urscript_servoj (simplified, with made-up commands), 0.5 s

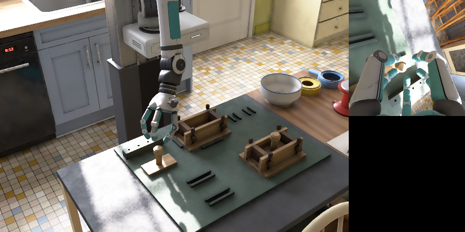R joints 24 31 128 56 -23 80, 509 -288 141, 35 -51 -79, -92 -33 -19, 50, tips 0 -33 147, 32 -10 146, 19 26 147, -20 27 146, -31 -10 147. Torso joints 755. Base. Camera 1406 -825 956, -68 46 -57, 57 82 -2
servoj([0.4207, 0.5426, 2.2390, 0.9834, -0.3972, 1.3914])
rq_move(174)
set_thumb([0.000, -0.033, 0.147])
set_index([0.032, -0.010, 0.146])
set_middle([0.019, 0.026, 0.147])
set_ring([-0.020, 0.027, 0.146])
set_little([-0.031, -0.010, 0.147])
set_torso([0.755])
set_base([0.000, 0.000, 0.0000])

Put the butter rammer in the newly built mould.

servoj([0.4196, 0.5607, 2.2339, 0.9677, -0.4090, 1.4150])
set_thumb([0.000, -0.032, 0.147])
set_middle([0.020, 0.026, 0.147])
set_ring([-0.019, 0.026, 0.146])
set_base([0.000, 0.000, -0.0001])
